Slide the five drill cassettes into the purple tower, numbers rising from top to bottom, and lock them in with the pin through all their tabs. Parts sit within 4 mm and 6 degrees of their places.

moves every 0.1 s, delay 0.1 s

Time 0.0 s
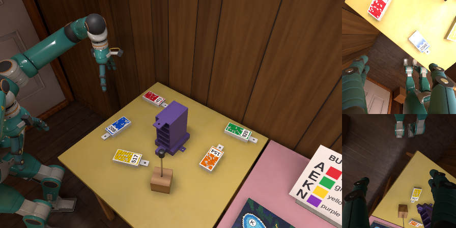C546 R391645360500600501504499600126t500425646i512574647m488574647e392622293 L431651454500600499497499400126t500575645i512426647m488426647e387627505

hold
R500497500 L500497500
R499490500e500494502 L499489500e499491500
R499481500500500499500e499485502 L499480500500500499500e497482499
R499475500e496477502 L499473500e497477498
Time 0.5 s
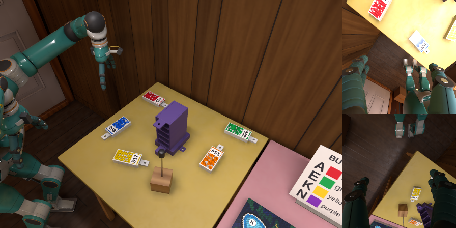C546 R391640360501600501504499600126t500425646i512574647m488574647e392619293 L431646454501600499497499400126t500575645i512426647m488426647e386622504

R499476500e496478501 L499475500e498479497
R499478500e496480501 L500478500e498480498
R500480500e496481500 L500481500500500500500e497481498
R500483500500500499500e496482500 L500483500e497483499
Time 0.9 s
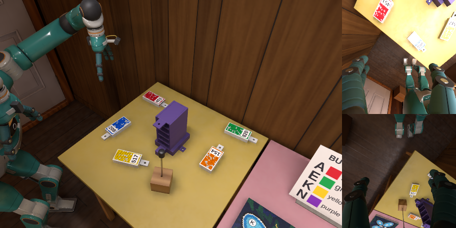C546 R390630360501600501504499600126t500425646i512574647m488574647e390609294 L431636454501600499497499400126t500575645i512426647m488426647e385613503

R500482500e495481500 L500482500e497481498
R500480500500500500500e493479500 L500480500e497478498
R501485500e493481499 L501485500e496482497
R502493500500500501500e493488498 L502494500500500501500e496487498
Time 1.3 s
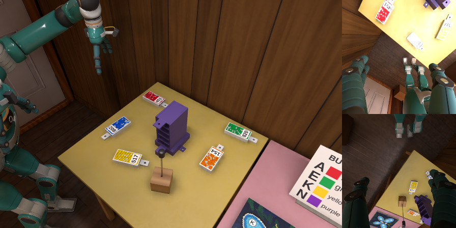C546 R390623360501600501504499600126t500425646i512574647m488574647e387601294 L431628454501600499497499400126t500575645i512426647m488426647e384605502

R502501500 L502502500
R501502500500500501500
L500504500
hold
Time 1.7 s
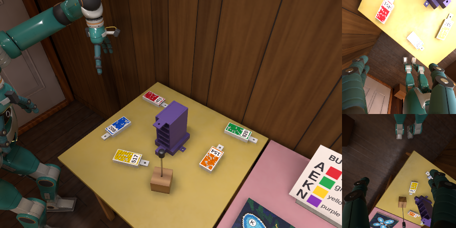C546 R391624360499600501504499600126t500425646i512574647m488574647e386601293 L432630454500600499497499400126t500575645i512426647m488426647e383604502

hold
B500499500
B502496500
B504492501
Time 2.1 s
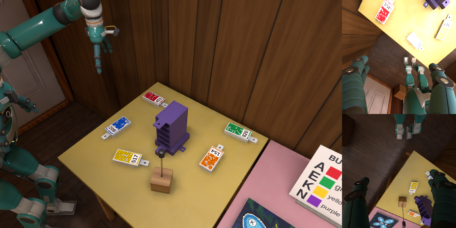C546 R391623359500600501504499600126t500425646i512574647m488574647e387600293 L431629453500600499497499400126t500575645i512426647m488426647e384604501

B506487502
B508482502
B510478503
B512475503
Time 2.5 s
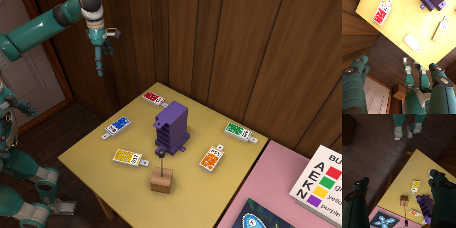C546 R394623352500600501503499600126t500425646i512574647m488574647e390600286 L434629447500600499498499400126t500575645i512426647m488426647e386604495

B513471504
B514468504
B515466504
B516464504
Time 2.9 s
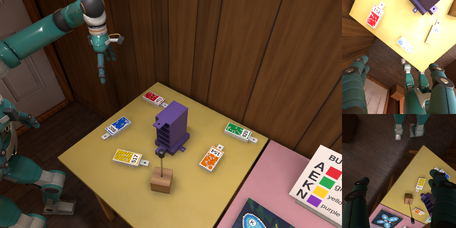C546 R400623340500600501502499600126t500425646i512574647m488574647e397600274 L439629434500600499499499400126t500575645i512426647m488426647e390604482

B517463505
B518462505
B518462505
B517463505
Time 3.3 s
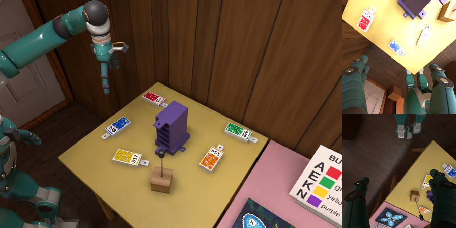C546 R408623325500600501500499600126t500425646i512574647m488574647e406600258 L446629420500600499501499400126t500575645i512426647m488426647e396604467

B516464505
B515466504
B515468504
B514471503
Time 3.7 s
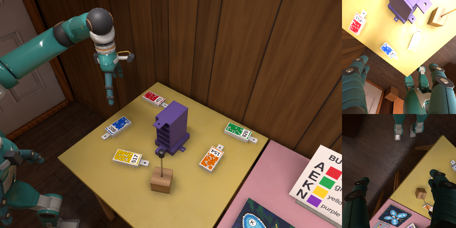C546 R415623311500600501499499600126t500425646i512574647m488574647e414600245 L452629407500600499502499400126t500575645i512426647m488426647e401604453

B512474503
B510478503
B508481503
B506486502
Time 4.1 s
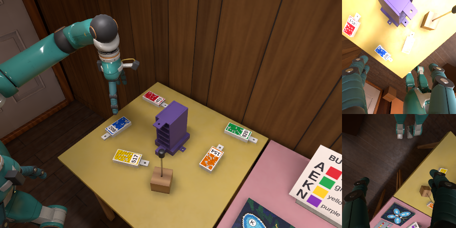C546 R420623302500600501498499600126t500425646i512574647m488574647e419600236 L456629398500600499503499400126t500575645i512426647m488426647e405604444

B504490501
B502495500
B502498502
B505497509
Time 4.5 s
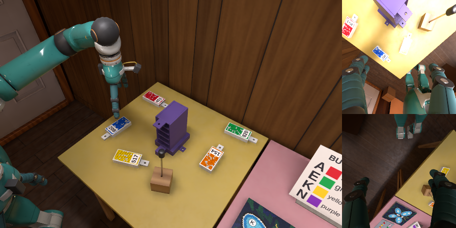C546 R422623299500600501498499600126t500425646i512574647m488574647e421600233 L457629395500600499503499400126t500575645i512426647m488426647e406604441

B509493519
B514488529
B518484537
B522481545
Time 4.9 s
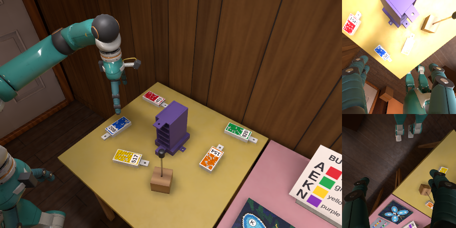C546 R429623302500600501490499600126t500425646i512574647m488574647e434600236 L456629401501600499511499401126t500575645i512426647m488426647e402604442

B527479553
B530476560
B533474566
B536472572
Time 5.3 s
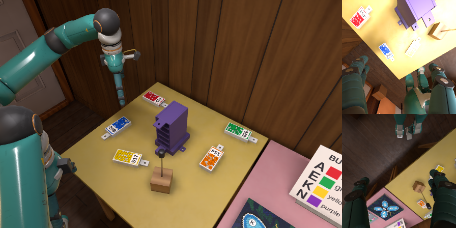C546 R445623310500600500473499596126t500425646i512574647m488574647e461600246 L455629412501600499528499404126t500575645i512426647m488426647e394604443

B538471576
B540470579
B541470580
B541469582
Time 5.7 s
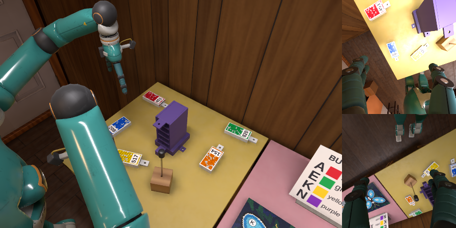C546 R462623323499600500454499589126t500425646i512574647m488574647e487600260 L451629425501600499547499412126t500575645i512426647m488426647e386604443

B542468583
B541469581
B539470578
B537472575
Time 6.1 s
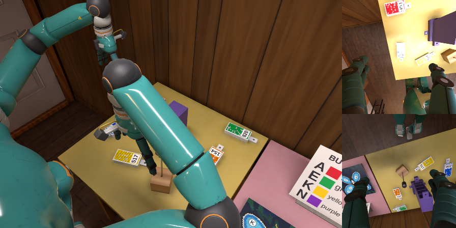C546 R478623342499600500434499575126t500425646i512574647m488574647e517600288 L442629438501600500567499426126t500575645i512426647m488426647e375604441

B536473571
B533475565
B529477559
B526479553
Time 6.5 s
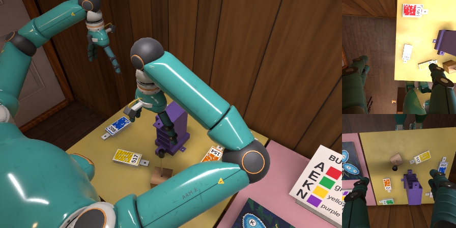C546 R487623362499600500420499560126t500425646i512574647m488574647e537600317 L433629448501600500581499441126t500575645i512426647m488426647e366604436

B522482545
B517485536
B513489527
B509493519
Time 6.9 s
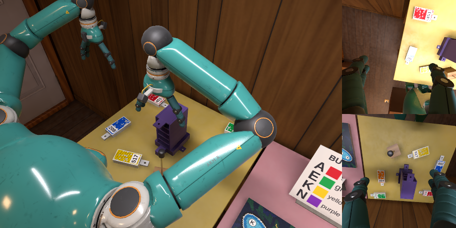C546 R491623375499600500412499548126t500425646i512574647m488574647e548600341 L425629453501600500588499453126t500575645i512426647m488426647e360604432

B504497509
hold
hold
hold
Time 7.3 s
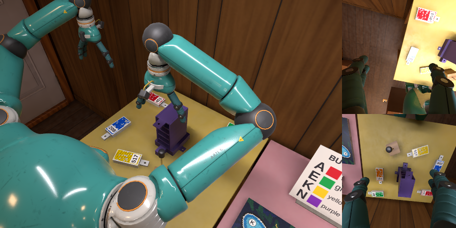C546 R491623376499600500412499547126t500425646i512574647m488574647e549600344 L424629454501600500589499454126t500575645i512426647m488426647e360604431

hold
R506502502501500499500e503496492 L504502496499497501500t500498500i500502500m500502500e500497500
R514503504503500498500e507491483 L508505489498492501500t500490500i500510500m500510500e501491498
R526505508506500497500e512488471 L514508478496485501500t500488500i500512500m500512500e505491499
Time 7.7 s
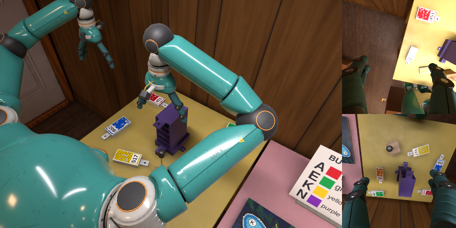C546 R493623377500600501412500547126t500425646i512574647m488574647e549600343 L425630453500600499590499457126t500574646i512428647m488428647e360603431

R537507512508500496500e514486462 L520511470494479502500t500489500i500511500m500511500e512497502
R545511514509500495500e514489458 L525515464492476502500t500499501i500501501m500501501e515503504
R548513516510500495500e513499463 L527516460492474501500t500489502i500509502m500509502e515504504
R547517516510500494500e513509469 L525517457491473501500t500501499i500502499m500502499e511504503
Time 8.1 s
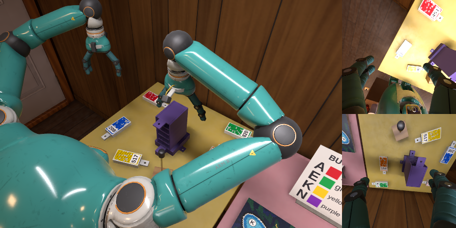C546 R509627383506599513412500547126t500425646i512574647m488574647e555595328 L434635439500599490599499487108t500563647i512438647m488438647e364602432

R544520515510500494500 L523518456491473500500t500500499i500501499m500501499
R538518513509500495500 L521519456492473499500t500500499i500499499m500499499
R532516510507500496500 L518521455493473498500t500483501i500511501m500511501
R522511507505500497500 L516521454493473497500t500496500i500503500m500503500
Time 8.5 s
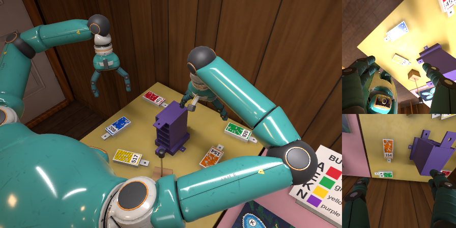C546 R528635390513596526412500547126t500425646i512574647m488574647e560599316 L445643420506598479596500527101t500559646i512442647m488442647e368604433

R513507505503500498500 L514522454494474497500t500504499i500497499m500497499
R506503502502500499500 L514523455494474497500
L515523456494475496500
L518523456495477496500
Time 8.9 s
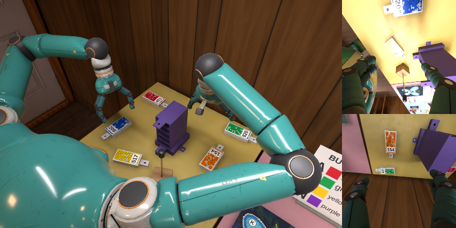C546 R533637392516594530412500547126t500425646i512574647m488574647e561601312 L452652400519595476579500562100t500559646i512442647m488442647e368607434

L520523457496478495500
L525522459496479495500
L529521461495481495500e536506502
L534520464496483494500
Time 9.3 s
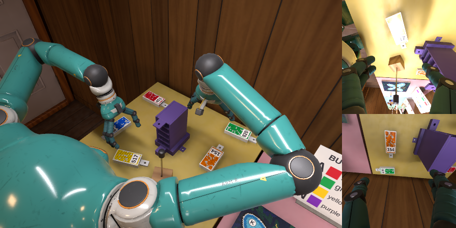C546 R533637392516594530412500547126t500425646i512574647m488574647e561601312 L464663380534591478553500585102t500560646i512441646m488441646e382610435

L536519467497484494500
L536520469497484494500
L535521471497484493500
L530520475498486494500
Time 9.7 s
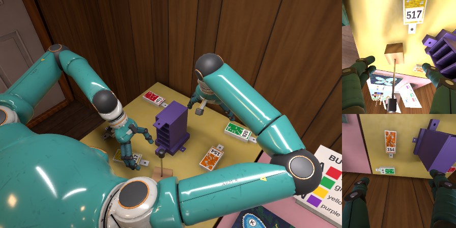C546 R533637392516594530412500547126t500425646i512574647m488574647e561601312 L478671368545588483535500594102t500560646i512441646m488441646e398615434

L524518480499488495500
L515515487500491496500e523516490
L508510493500494497500e513510494
L503505497e506505497
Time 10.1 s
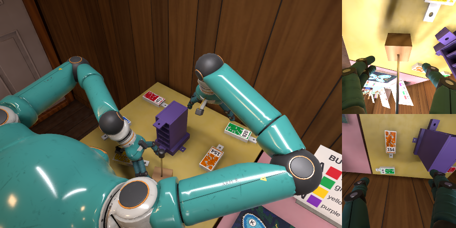C546 R533637392516594530412500547126t500425646i512574647m488574647e561601312 L487678360553584490519500598102t500560646i512441646m488441646e414625428

hold
L500500500500499500500
hold
hold
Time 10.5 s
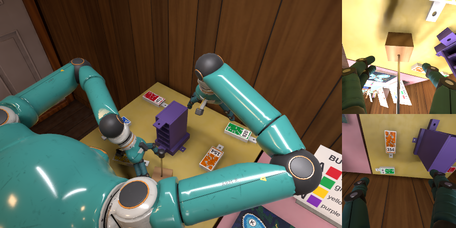C546 R533637392516594530412500547126t500425646i512574647m488574647e561601312 L487679359554584490518500598102t500560646i512441646m488441646e414625428

L501504500t500494500i500505500m500505500
L502510500t500493500i500506500m500506500
L503517500i500506500m500506500
L504521500t500498500i500506500m500506500
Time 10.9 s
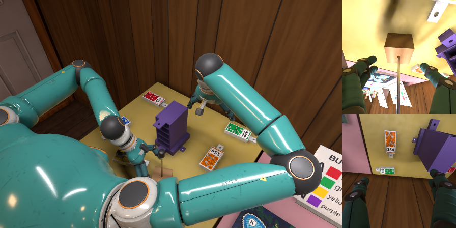C546 R533637392516594530412500547126t500425646i512574647m488574647e561601312 L488682359554584490518500598092t500555646i512445646m488445646e415627428

L504522500i500506500m500506500e501514498
L502521500t500499500i500506500m500506500e500512498
L501517499t500498500i500506500m500506500e499512498
L500513499t500496500i500506500m500506500e499510499
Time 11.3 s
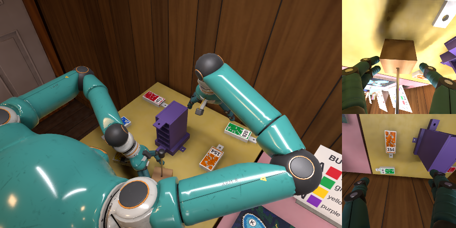C546 R533637392516594530412500547126t500425646i512574647m488574647e561601312 L489691359553584491518500598084t500553646i512452646m488452646e415633427

L500509500t500496500i500506500m500506500e499506499
L500506500t500496500i500505500m500505500e499504500
Lt500496500i500505500m500501500
Lt500496500i500500501
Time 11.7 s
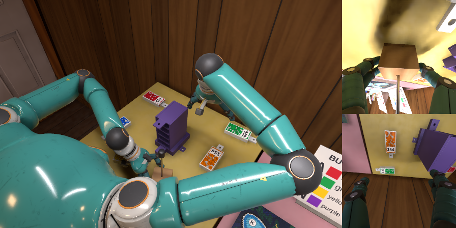C546 R533637392516594530412500547126t500425646i512574647m488574647e561601312 L489694359554584490518500598074t500548646i512458646m488457646e415637426

Lt500496500i500499500
Lt500496500
Lt500495500
Lt500495500
Lt500495500
Lt500499500i500501500
Lt500489499i500510500m500510500
Lt500478495i500518498m500519498
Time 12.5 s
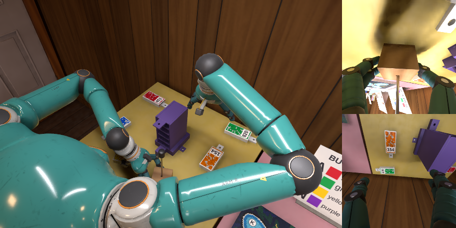C546 R533637392516594530412500547126t500425646i512574647m488574647e561601312 L489694359554584491518500598067t500541646i512457646m488457646e415637426

Lt500471492i500524496m500525496
hold
Lt500470492i500525496m500526496
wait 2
L501497498
L502494495
L504493491
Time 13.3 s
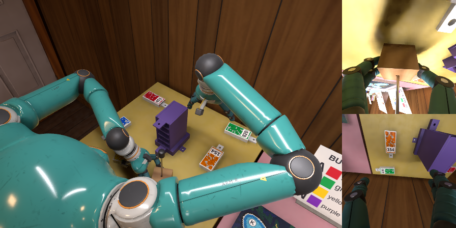C546 R533637392516594530412500547126t500425646i512574647m488574647e561601312 L489694359553584491518500598064t500539645i512458646m488458647e416636426

L505495488
L505497486
L505499487
L504501490
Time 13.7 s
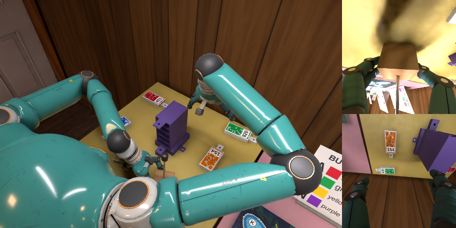C546 R533637392516594530412500547126t500425646i512574647m488574647e561601312 L491692354553584490518500598064t500539645i512458646m488458647e420637423

L503503492
hold
hold
hold
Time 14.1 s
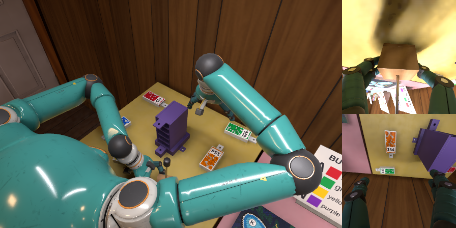C546 R533637392516594530412500547126t500425646i512574647m488574647e561601312 L493693351553584491518500598064t500539645i512458646m488458647e423638421

L499500500
L500501499e501499500
L500502500e501499500
L500502500
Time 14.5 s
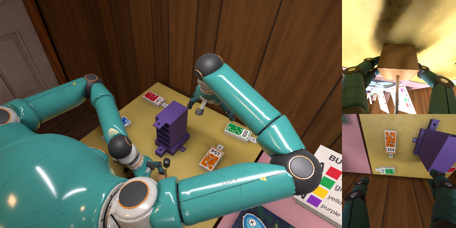C546 R533637392516594530412500547126t500425646i512574647m488574647e561601312 L493693351553584491518500598064t500539645i512458646m488458647e423638421

L500503500
L500503500
L500503500
L500499500
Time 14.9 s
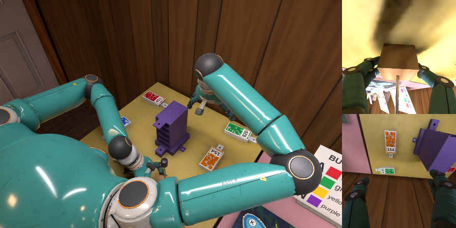C546 R533637392516594530412500547126t500425646i512574647m488574647e561601312 L493694351554584490518500598064t500539645i512458646m488458647e423639421

hold
hold
hold
hold
hold
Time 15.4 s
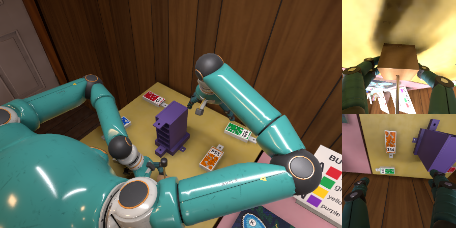C546 R533637392516594530412500547126t500425646i512574647m488574647e561601312 L493694351553584490518500598066t500541645i512457646m488457647e423639421

Lt500483497i500514498m500514498
Lt500498500i500501500m500501500
Lt500501500i500499500m500499500
Lt500502500i500497500m500498500
Lt500503500i500497500m500497500
L499499500t500508500i500493500m500493500
L498494500t500517500i500486500m500485500
L498487500t500516500i500487500
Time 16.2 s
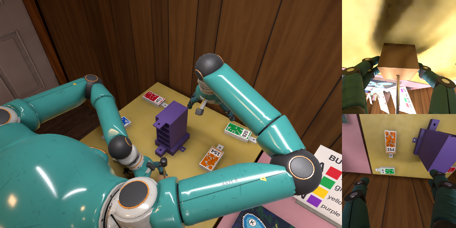C546 R533637392516594530412500547126t500425646i512574647m488574647e561601312 L492694351554584491518500598078t500547646i512452647m488452647e423638421

L497477501
L496471501m500497500e500478504
L496468501e500475504
L496470501e500478503
